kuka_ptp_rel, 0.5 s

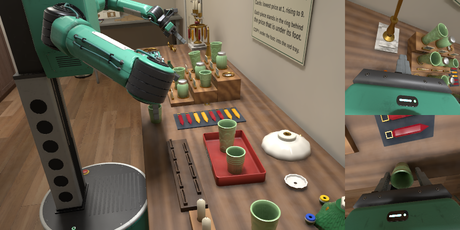R joints 70 51 -100 138 62 -82 90, 344 -184 802, 0 0 -100, -2 -100 0, 72. L joints 96 83 -109 125 -122 39 -122, 560 357 944, 66 -26 -70, -9 -96 27, 0. Torso joints 602. Base. Camera 295 -1222 1313, 10 89 -46, 99 -14 -6

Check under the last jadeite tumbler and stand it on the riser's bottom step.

R: PTP_REL {A1 -0.18, A2 0.05, A3 -0.10, A4 -0.20, A5 -0.13, A6 0.12, A7 -0.18}
R: GRIP(40.6)
L: GRIP(1.0)
